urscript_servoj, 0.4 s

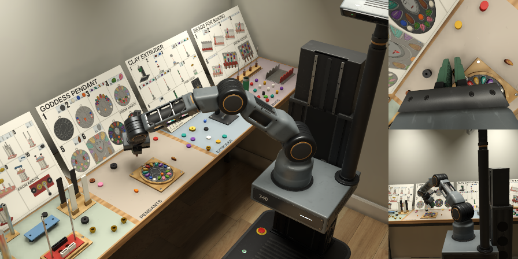R joints 49 45 71 -38 64 -81, 363 -507 852, -37 -43 -82, -76 65 0, 10. Torso joints 359. Base. Camera 1348 519 1879, -66 -50 -56, -60 80 0
servoj([0.8533, 0.7826, 1.2336, -0.6716, 1.1246, -1.4181])
rq_move(229)
set_torso([0.359])
set_base([0.000, 0.000, 0.0000])

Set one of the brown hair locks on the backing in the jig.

servoj([0.8400, 0.8999, 1.0271, -0.5384, 1.5150, -1.0105])
rq_move(230)
set_base([0.000, 0.000, 0.0004])
